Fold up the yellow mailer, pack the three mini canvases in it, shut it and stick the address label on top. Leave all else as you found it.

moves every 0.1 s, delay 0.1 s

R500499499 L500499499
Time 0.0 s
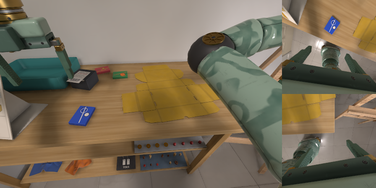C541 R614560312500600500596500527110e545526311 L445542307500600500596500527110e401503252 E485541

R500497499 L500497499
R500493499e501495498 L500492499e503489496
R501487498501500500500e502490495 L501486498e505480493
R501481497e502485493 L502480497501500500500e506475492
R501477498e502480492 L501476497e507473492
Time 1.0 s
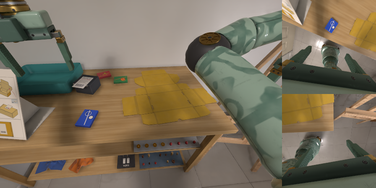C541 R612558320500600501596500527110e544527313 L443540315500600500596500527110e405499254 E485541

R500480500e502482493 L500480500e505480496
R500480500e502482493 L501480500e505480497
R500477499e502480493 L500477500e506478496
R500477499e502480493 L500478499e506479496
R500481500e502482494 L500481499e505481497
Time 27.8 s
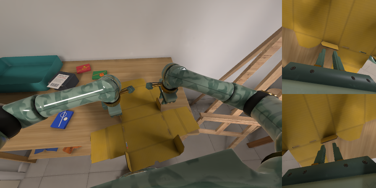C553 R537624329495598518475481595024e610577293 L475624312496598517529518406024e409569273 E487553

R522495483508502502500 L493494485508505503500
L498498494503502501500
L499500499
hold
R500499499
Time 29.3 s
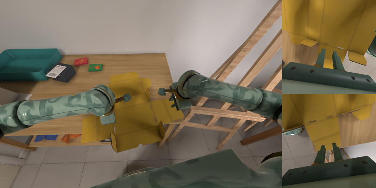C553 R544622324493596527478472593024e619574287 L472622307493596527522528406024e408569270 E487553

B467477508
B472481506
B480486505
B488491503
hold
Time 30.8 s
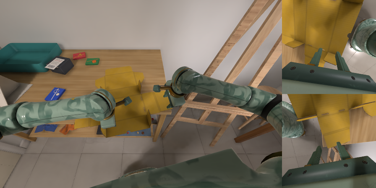C553 R532623328487597519478479595059e605579295 L474622302493596529522529407068e406570271 E487553

R450503519490498509500 L508506481502500501500
R450503519490499509518 L510511485504500501500
R450503520490499509500 L512519493507500502500
R451505519491499508509 L514526500509500503500
R456513515492499507500 L516529505510500503500
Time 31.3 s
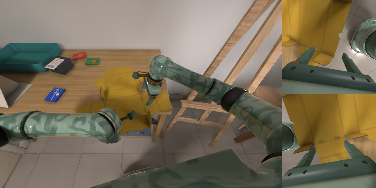C553 R505626338473596499477495597103e581582305 L479629295491593536522538410090e412577271 E487553

R463522511494499506500 L516529507510500502500
R474531505 L510526509508500501500
R484537499 L504520511505500501500
R491534497 L500516512
R496525498 L498513513
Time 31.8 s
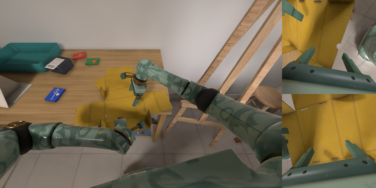C553 R490641341467594491476501597103e566587303 L484643299488587548521550416090e419584269 E487553

R498518499 L497513513
R499513499 L497511512
R500510499 L498501510
L498490507
L498483506499500499500
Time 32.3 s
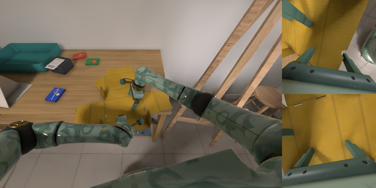C553 R489646342466594492476499597103e564588302 L483647306488587549521550416090e419583271 E487553

L498479507498500499500
L497477511495500499500
L496478515492500498500
L495481519488500497500
L495485522485500496500
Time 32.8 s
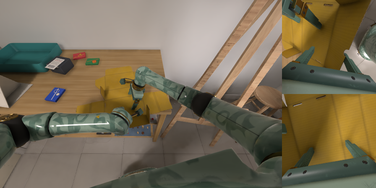C553 R489646342466594492477499597103e564588302 L482636310491592539521540411092e416575275 E487553

L494489524484499496500
L494494524483499496500
L495498523483499496500
L496503520484500495500
L497513514489500496500
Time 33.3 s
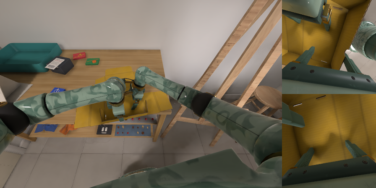C553 R489646342467594492477500597103e564588302 L479632320497600508523508403091e419570279 E487553

L498524507495500498500
L498529503
L498528502
L499523502
L500516502
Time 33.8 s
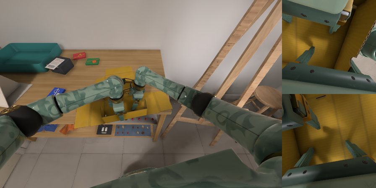C553 R489646342466594492477500597103e564588302 L479645323501600500523500403091e424576278 E487553

L500508501
L499507501499500500500
hold
hold
R506489503500500496500
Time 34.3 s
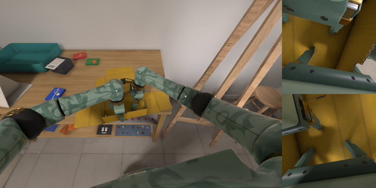C553 R489646342467594492477499597103e564588303 L479646323500600502523502403090e423577278 E487553

R513469507501500491500
R516453511503500490500
R517455513503500489500
R518466526502500488500
R519481539502500487496
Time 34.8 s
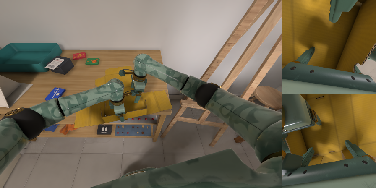C553 R496628347482598496477499597103e565577311 L479646324500600503523502403091e424577277 E487553

R518496544502500487500
R516509541502500489500
R510523524502500493500
R504533509
R501538501 L500506499
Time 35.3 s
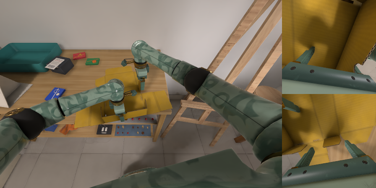C553 R503632365500600499477501597099e552571312 L479646323500600503523503403090e424577277 E487553

R501536498
R502517496
R502497494
R502485492
R503483489499500500495
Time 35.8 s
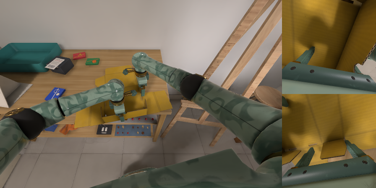C553 R504640363500600501477499597101e554574311 L479646323500600503523503403090e424577277 E487553

R504482486
R504483484498500499489
R504484481496500499500
R504486477493500499491 L499506500497499500500
R505491475492500498500
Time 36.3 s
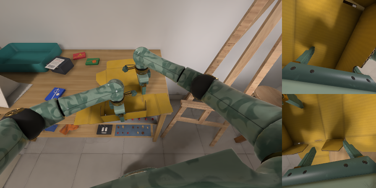C553 R506629356500600499477501597082e564575312 L479646323500600503523502403091e424577277 E487553

R505497474493499498495
R504503473494499499500
R505509474496500499495
R505513477498500500500
R505516482500500500496
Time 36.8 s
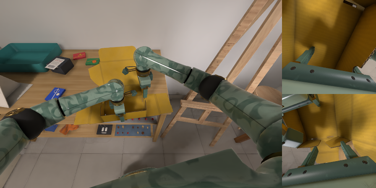C553 R508626343501600495477505597074e571577311 L479646324500600503523502403091e424577278 E487553

R504517487502500500500
R503515492502500500500
R503513496
hold
hold
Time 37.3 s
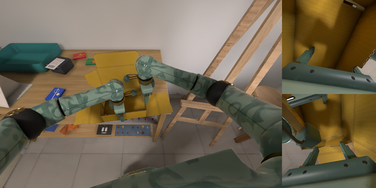C553 R509628338500600502476498597069e576579309 L479646324500600503523503403091e424577278 E487553

hold
L498490498497499500513
L497472496
L497456497
L496451497498499499495
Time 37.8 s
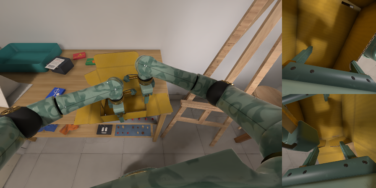C553 R509628338500600502476498597069e576579308 L478638322500600501524501403104e420571279 E487553

L490457497498497499500
L484466497498493498485
L479480497498488496500
L476490498498485494489
L474496498497484494500
